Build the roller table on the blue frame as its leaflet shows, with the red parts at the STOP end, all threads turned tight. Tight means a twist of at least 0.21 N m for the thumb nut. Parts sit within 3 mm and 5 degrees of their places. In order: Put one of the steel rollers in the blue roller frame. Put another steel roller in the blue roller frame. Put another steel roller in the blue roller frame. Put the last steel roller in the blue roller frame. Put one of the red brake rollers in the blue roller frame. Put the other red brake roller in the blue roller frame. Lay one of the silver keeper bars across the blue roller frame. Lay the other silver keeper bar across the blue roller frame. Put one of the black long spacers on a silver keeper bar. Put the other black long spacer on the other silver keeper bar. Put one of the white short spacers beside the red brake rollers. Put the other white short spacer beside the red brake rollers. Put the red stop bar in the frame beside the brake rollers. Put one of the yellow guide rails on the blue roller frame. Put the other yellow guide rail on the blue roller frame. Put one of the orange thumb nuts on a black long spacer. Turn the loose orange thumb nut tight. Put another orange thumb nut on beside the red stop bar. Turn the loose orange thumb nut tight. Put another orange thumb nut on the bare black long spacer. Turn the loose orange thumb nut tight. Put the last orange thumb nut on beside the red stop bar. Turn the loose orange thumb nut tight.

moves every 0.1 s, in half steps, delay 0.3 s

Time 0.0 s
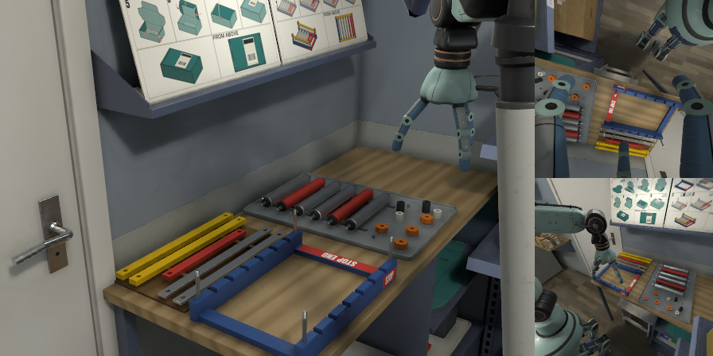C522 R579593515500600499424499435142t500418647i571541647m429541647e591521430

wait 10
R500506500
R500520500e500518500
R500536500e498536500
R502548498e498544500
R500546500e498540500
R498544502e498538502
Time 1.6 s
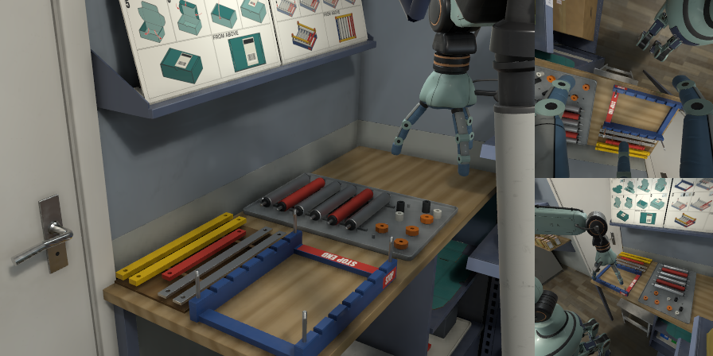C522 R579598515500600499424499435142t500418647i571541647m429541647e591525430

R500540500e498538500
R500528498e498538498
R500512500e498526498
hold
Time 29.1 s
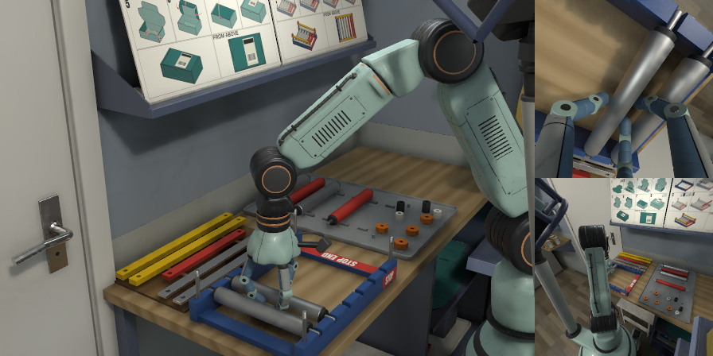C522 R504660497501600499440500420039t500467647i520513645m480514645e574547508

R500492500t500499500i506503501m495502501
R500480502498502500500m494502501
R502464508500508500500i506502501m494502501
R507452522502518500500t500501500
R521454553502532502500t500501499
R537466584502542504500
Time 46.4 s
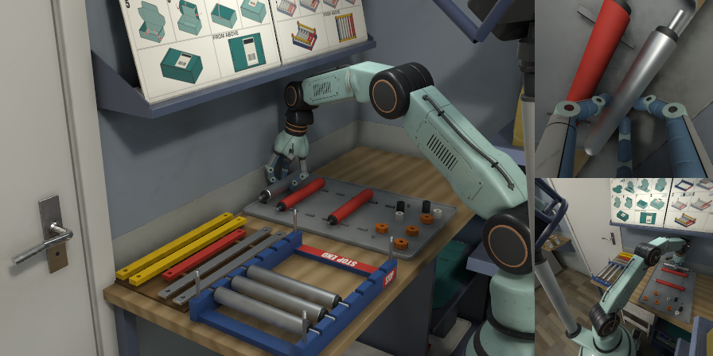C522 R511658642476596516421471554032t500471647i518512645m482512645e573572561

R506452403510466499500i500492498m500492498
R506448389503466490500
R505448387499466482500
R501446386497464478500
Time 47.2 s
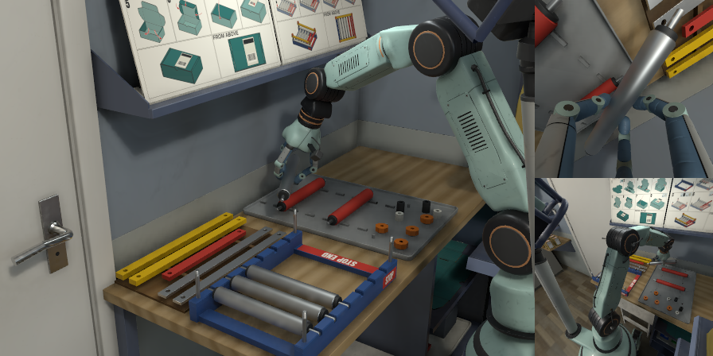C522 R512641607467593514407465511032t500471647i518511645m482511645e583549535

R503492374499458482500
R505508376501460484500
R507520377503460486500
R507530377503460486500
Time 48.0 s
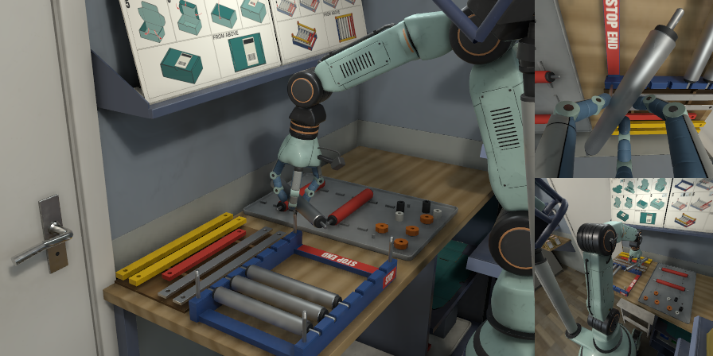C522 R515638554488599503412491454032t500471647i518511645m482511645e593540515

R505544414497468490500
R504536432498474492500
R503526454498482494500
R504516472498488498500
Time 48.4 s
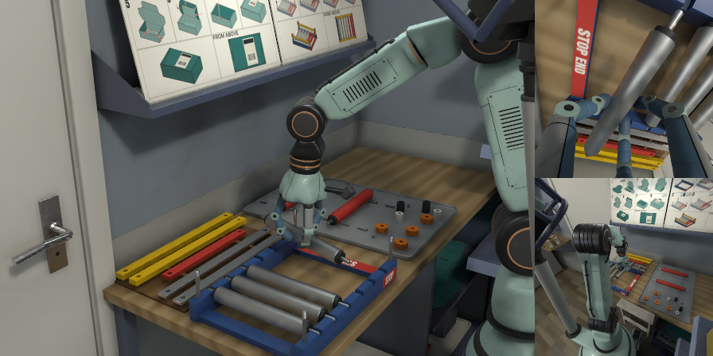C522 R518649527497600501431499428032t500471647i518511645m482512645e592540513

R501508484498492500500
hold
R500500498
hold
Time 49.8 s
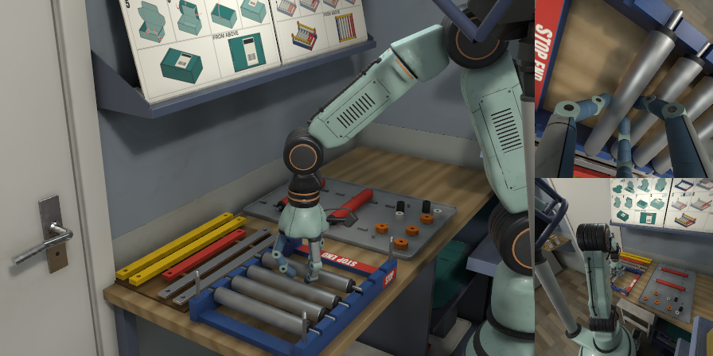C522 R519658517502600498441500419032t500471647i518511645m482512645e586542513

Rt500496500i503501500m497501500
Ri504501500m496501500
hold
Rt500501500
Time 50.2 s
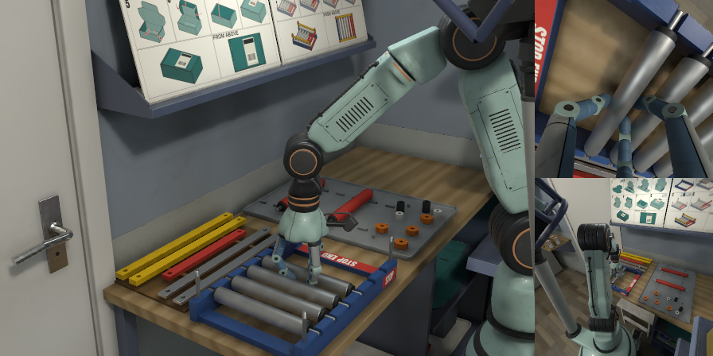C522 R519660517501600499441500419034t500470648i518512646m482513645e585543513

Rt500501500m498501500
hold
hold
R500492500t500498500i505502500m494503501
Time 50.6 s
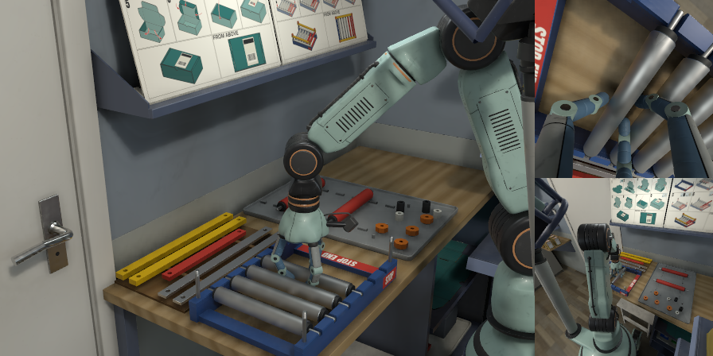C522 R519660517501600499441500419039t500468647i522513646m479513645e585543513

R500482500500502500500i505503501m492504502
R502466506500506500500t500499500i505503501m494503502
R505452520500514500500i504502501
R515448547500528500500t500500499m499500500
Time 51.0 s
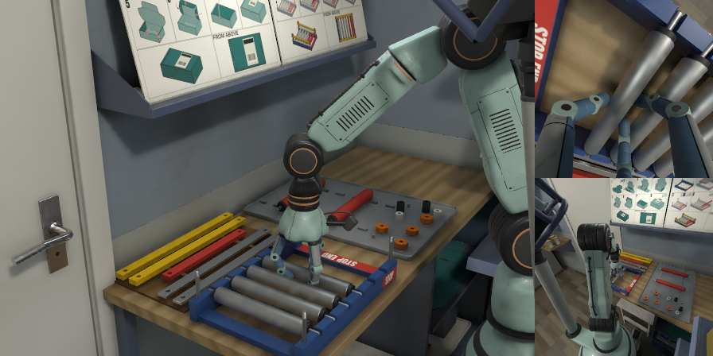C522 R519658517501600499441500420045t500467647i525515646m475515646e586542513

R527452577500542500500
R536464602502550500500
R541476616502550500500
R545484624502552498500
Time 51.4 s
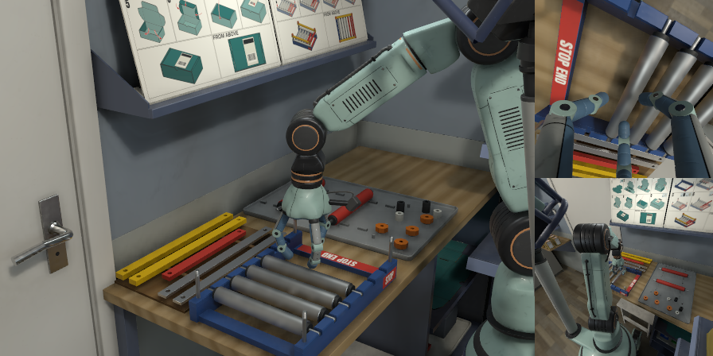C522 R521649525501600498429499430050t500467647i528517647m472517647e592540512

R545490624502552498500
R545498624502554498500
R543504626502554500500
R543510626502554500500
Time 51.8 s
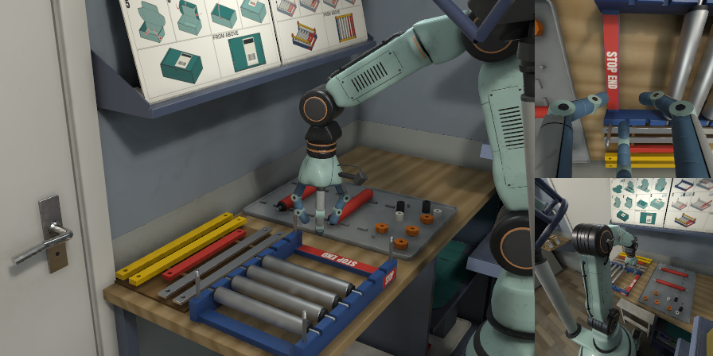C522 R531644553500600498406500467050t500467646i528517647m471517646e596539514

R543514624502554498500
R545522626504554498500
R543528622504552498500
R541536614502550500500
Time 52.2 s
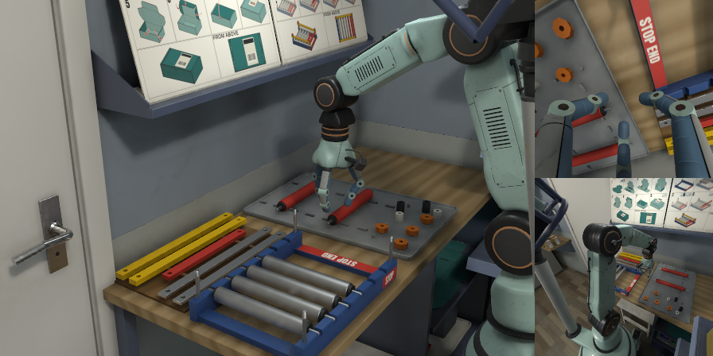C522 R539645576500600498400500502050t500467646i528517647m471517646e593541520

R536538602502544500500
R529536582502538500500
R522532563502530500500
R514524541502520500500
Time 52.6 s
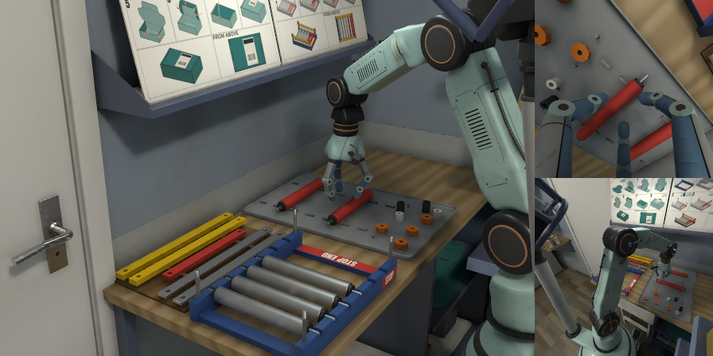C522 R549652604500600498409501542050t500467646i528517647m471517646e586549538

R510514525502512498500
R505508510
R502502502502502500500
R500500500
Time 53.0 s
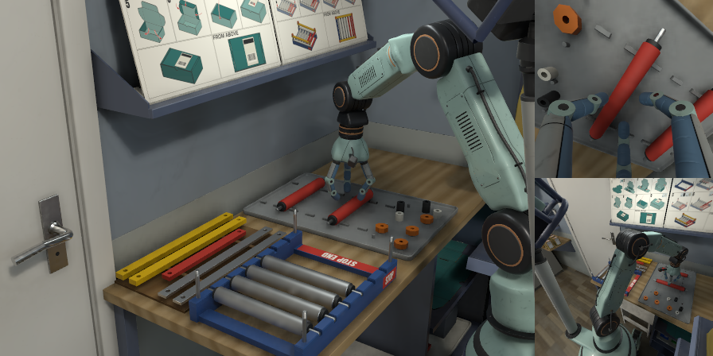C522 R552657614500600499418501557050t500467646i528517647m471517646e585553545

hold
hold
R500508500
R502518500
R502528500
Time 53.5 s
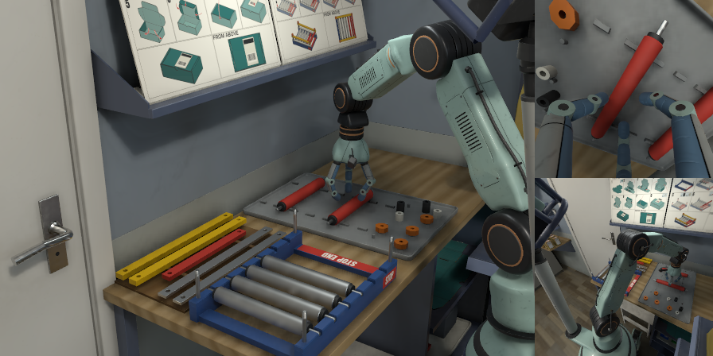C522 R552657615500600499418500558050t500467646i528517647m471517646e585553546

R500532500
R500526500
R500516500
R500508500
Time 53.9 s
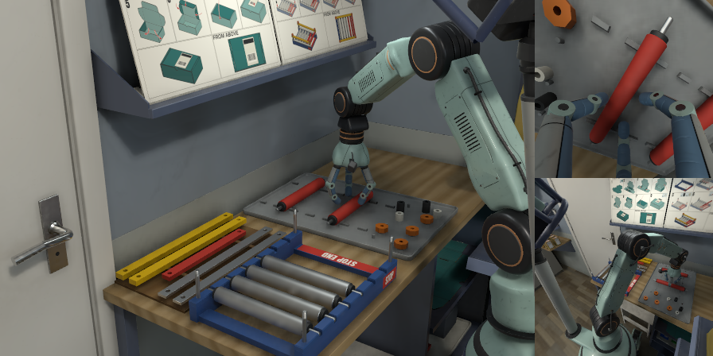C522 R553662615500600499418501558050t500467646i528517647m471517646e584555548

hold
hold
Rt500510500i495497500m504498500
hold
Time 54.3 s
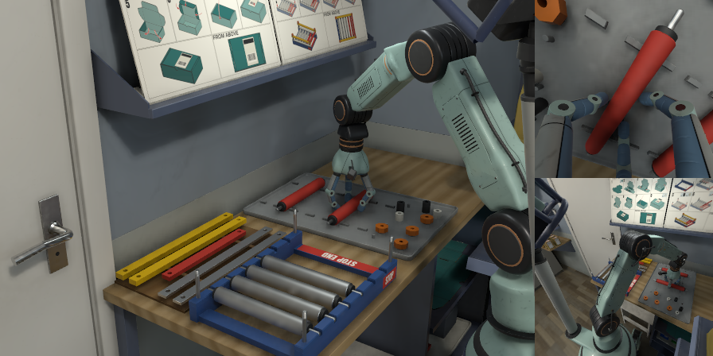C522 R553665615500600500418500558050t500467646i528517647m471517646e584556549

Rt500505500m504498500
Rt500497500i499499500m504497500
Rm504497500
Rm504497500
Rt500503499i497498499m502499499
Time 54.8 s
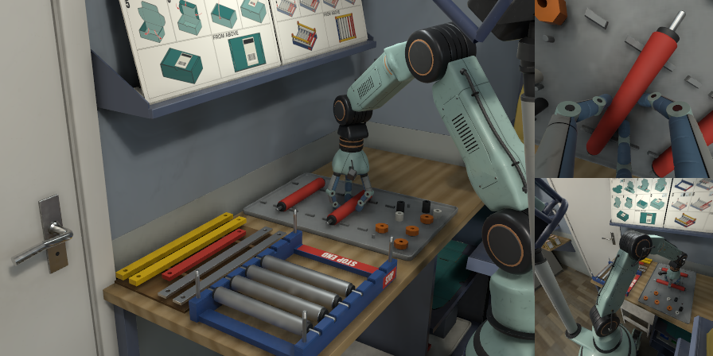C522 R553665615500600500418500558042t500472647i525515647m474516647e584556549

Rt500508498i492495497m505496497
Rt500511497i488493495m510494495
Rt500511496i488493495m511493495
Rt500511496i491493496m509493496
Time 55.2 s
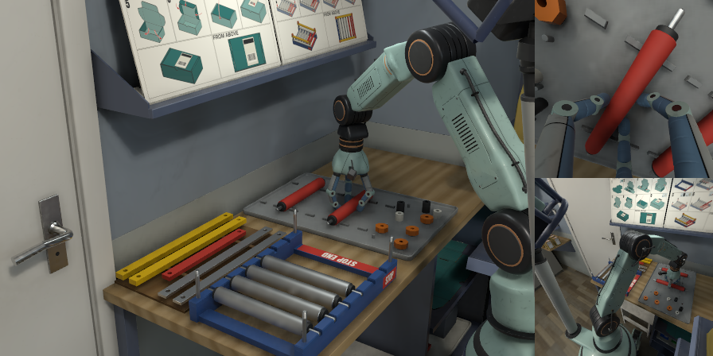C522 R553665615500600499418501558039t500471647i523514646m478514646e584556549

Rt500512496i495493498m505493498
hold
Rt500511496i497492498m503492498
hold
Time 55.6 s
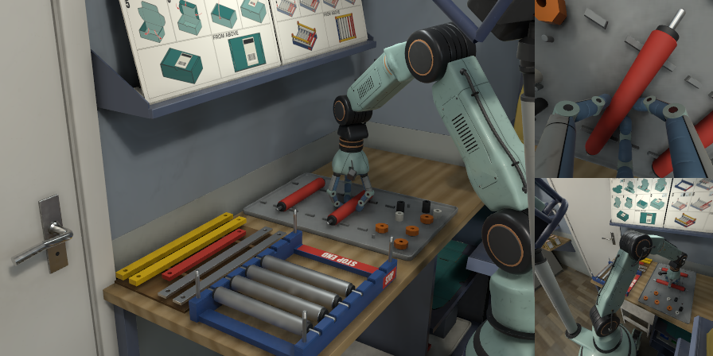C522 R553665615500600499418500558031t500472646i517513645m483513644e584556549

R500494500
R500480500
R500466496i497491497m503491497
R498460492500496500500
R495460478502486502500
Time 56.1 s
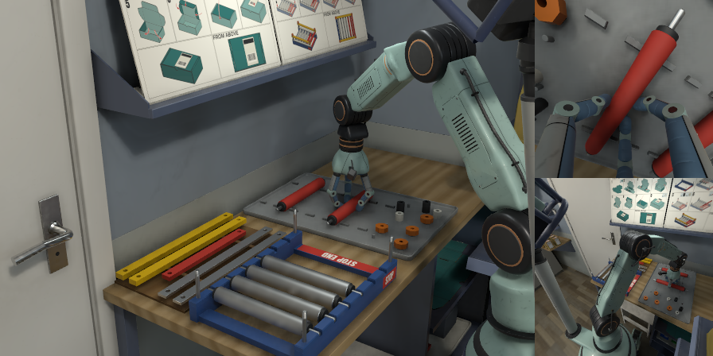C522 R553665615500600499418501558031t500472646i517512645m483513645e584555548

R490468459502474502500t500512496i498491498m502492498
R482470431502464502500
R476468405504454502500
R471466385506446500500
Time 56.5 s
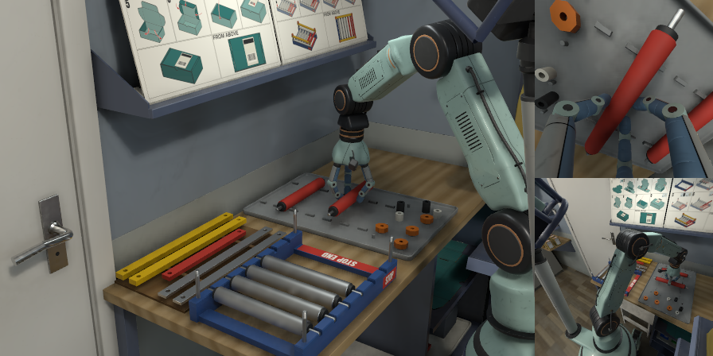C522 R552656612499600501414499552031t500471647i517512645m483512645e586551541

R469466380504444500500i499492498m501492498
R469466376504444500500
R471466378504446500500
R471464378504444500500t500513495i500492498m500492498
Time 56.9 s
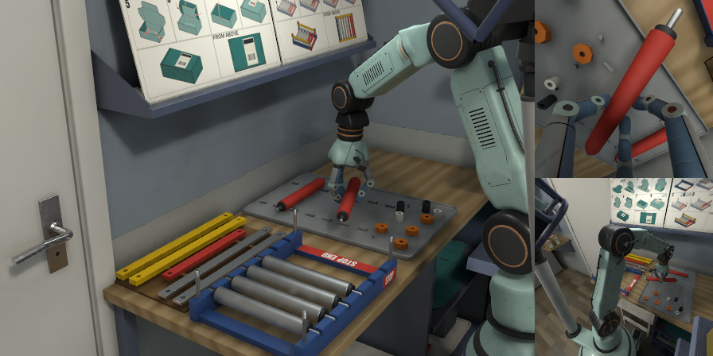C522 R546650590498600504402497518031t500471647i518511645m483512645e592542524

R469464378506444500500
R465474378504444498500
R461490378502442496500
R460514392498444494500
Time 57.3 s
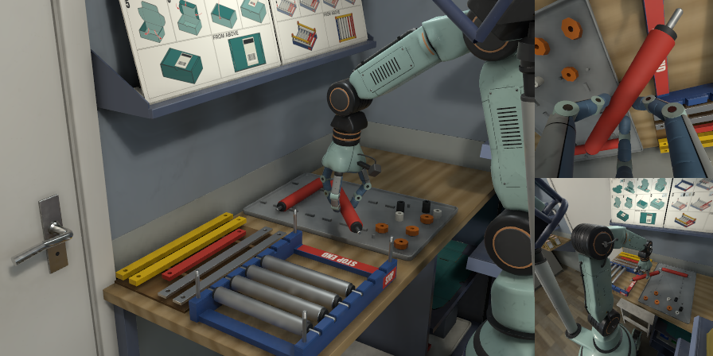C522 R540642563496600507403497476031t500471647i518511645m483511645e604537509

R459538408494448492500
R460554428490454493500
R467556450490464493500
R476546467492476494500
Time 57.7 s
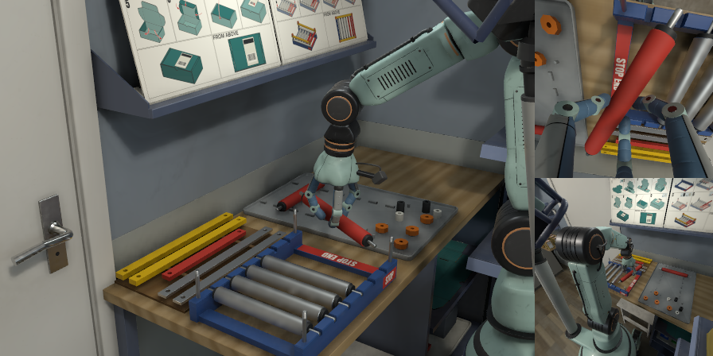C522 R532642539496600507422501438031t500471647i518511645m483511644e605537510

R485530483494486496500
R493516490496492498500
hold
hold
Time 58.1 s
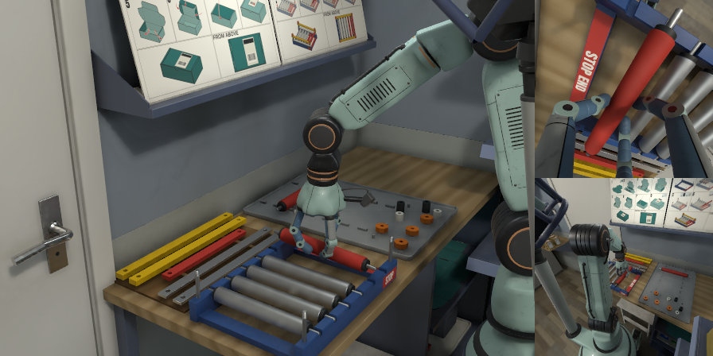C522 R526653528500600501439501421031t500471647i518511645m483511644e595540513

hold
hold
hold
R498506500
R498512500498500498500
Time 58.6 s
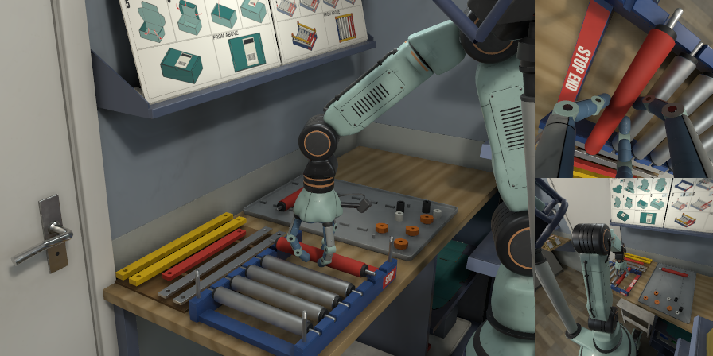C522 R526654528500600500441500420031t500471647i518511645m483511644e594540513

R498516500
R498516500
R500516500
R500512500t500511496i499496499m501496499
R500506500t500504499i500498500m500498500
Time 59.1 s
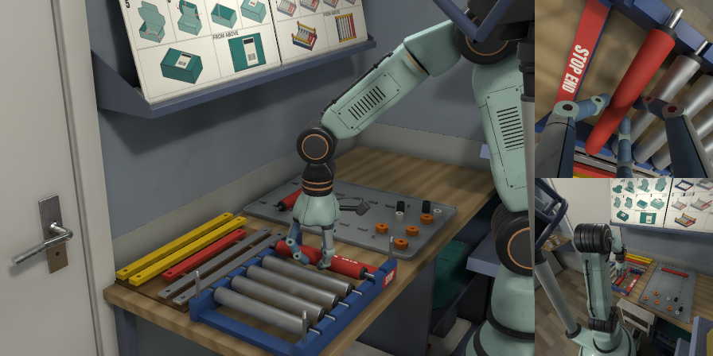C522 R525657528501600499441500420031t500471647i518511645m483511644e591541513

Rt500499500i501500500m499500500
Rt500497500i503501500m497501500
hold
hold
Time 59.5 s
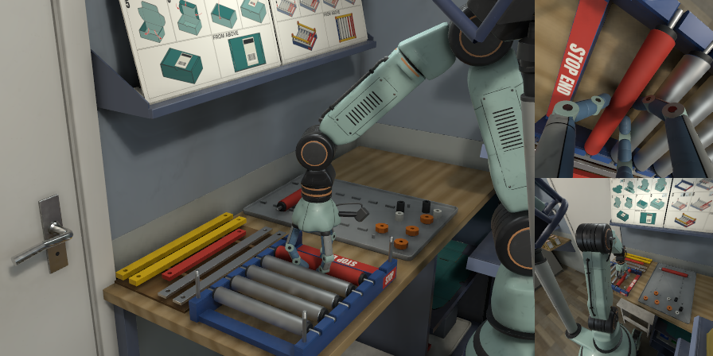C522 R525660528501600499441500420033t500470647i518512645m483512645e590541514

hold
Rt500501500
Rt500502500
hold
Rt500501500
Rt500498500i502501500m498501500
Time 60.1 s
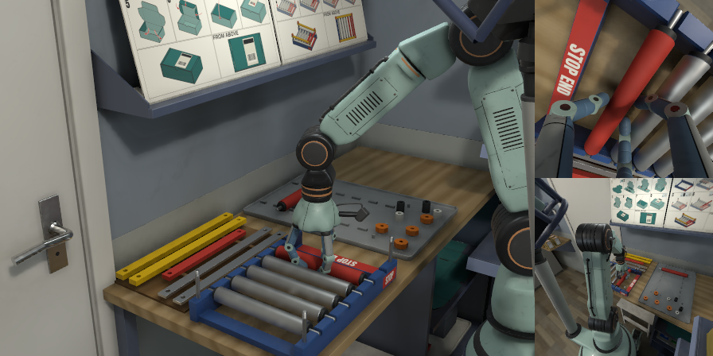C522 R525660528501600499441500420037t500469647i520513645m480513645e590541514

R500492500
R500482500
R502468506502506502500i505502501m496501501
R507458516502512504500i506502501m494502502
R516456539502524508500i506502501
R524458565503538510500m496502501
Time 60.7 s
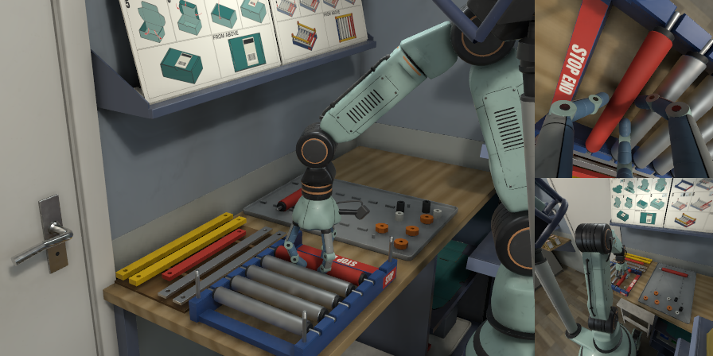C522 R525658528501600499441500420040t500467647i522514645m479514645e591541513

R529468592503546512500m497501500
R531480610503548512500
R521492621503548510500i501501500
R507502624501546510500
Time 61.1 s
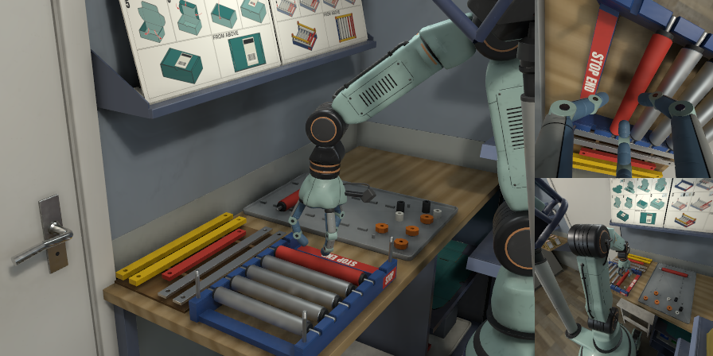C522 R528649536496600501427497432048t500467647i528516646m473516646e600538512

R493508627501546510500
R485512623501546510500
R481514623499544510500
R479516623499544510500
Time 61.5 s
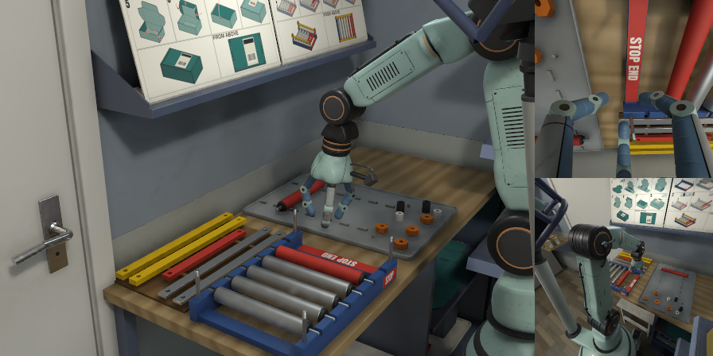C522 R532646561488599504408490462050t500467647i529517646m471517646e599539513

R479516623499544510500
R479516621499542512500
R479518621497542512500
R481522621497544510500
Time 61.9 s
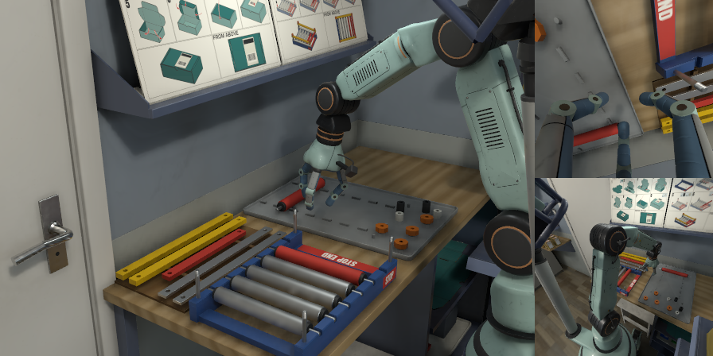C522 R528649591482598507402482499051t500467647i529517646m471517646e586546530

R483524613494542508500
R484522599494538504500
R491520581494534498500
R494518562494530492500
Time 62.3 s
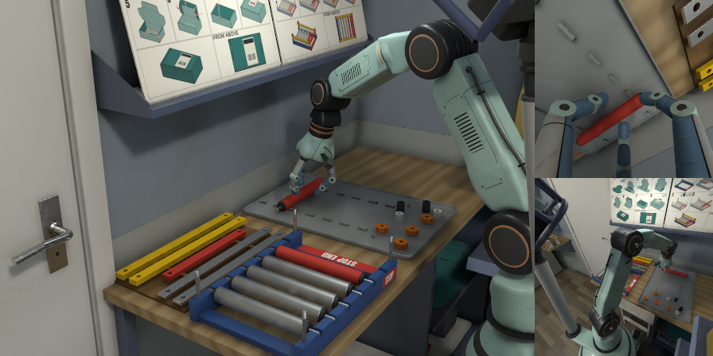C522 R524652615478597510406476527051t500467647i529517646m471517646e581554543

R496512542493522490500
R499508524495516490500
R501504510
hold
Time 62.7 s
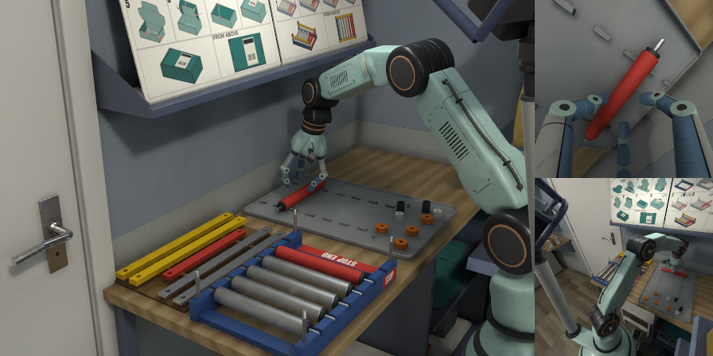C522 R522657634483598509417481553051t500467647i529517646m471517646e575568559

R500500498500500500500
hold
R500500500
hold
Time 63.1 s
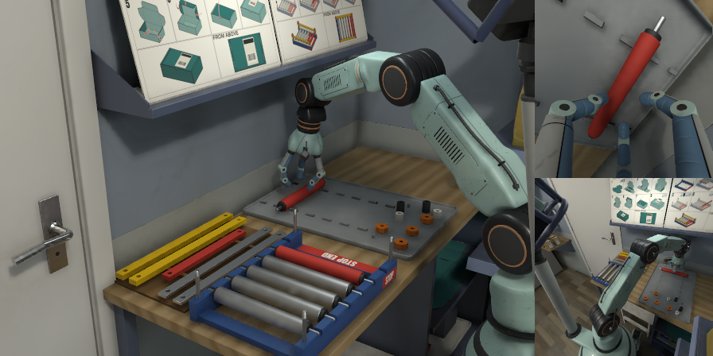C522 R522658636487599508419485557051t500467647i529517646m471517646e574570560

hold
R500510500496500494500
R498518500491500488500
R496528502491500486500
R498532500491500486500
R500528500491500488500
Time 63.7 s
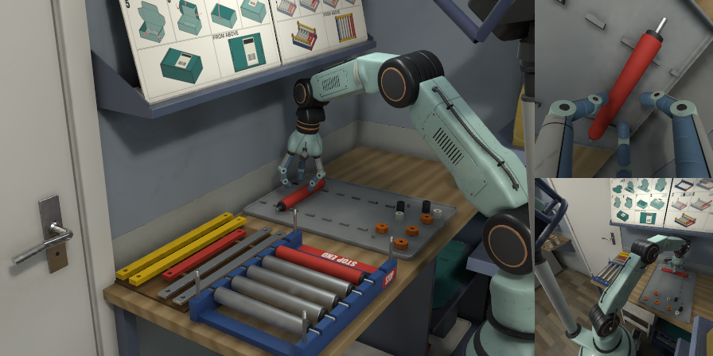C522 R522659636491599505419490558051t500467647i529517646m471517646e572573562

R500518500494500492500
R500508500
hold
R500500500
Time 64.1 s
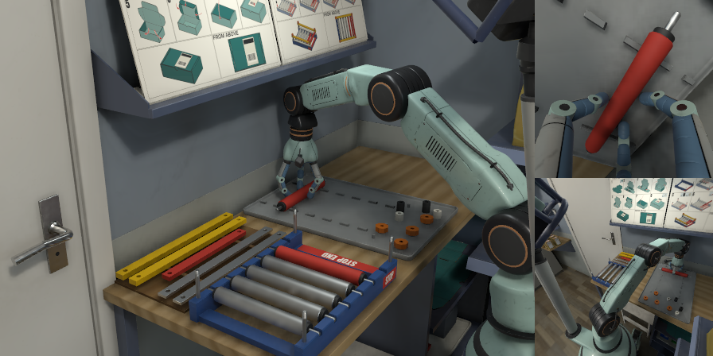C522 R522665636500600499418500558051t500467647i529517646m471517646e569581566

Rt500506499i495497500m505497500
Ri491495500m508495500
hold
Rt500499500i496498500m504498500
Rt500502500m501499500
